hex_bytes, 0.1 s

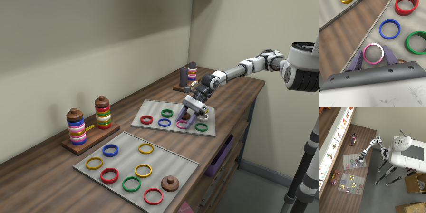R 120 564 904, -54 76 -36, -56 0 83, 58. Base. Camera 588, 1 47 88, 100 -3 0

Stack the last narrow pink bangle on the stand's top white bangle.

8317FE7C58008008007F6800800800
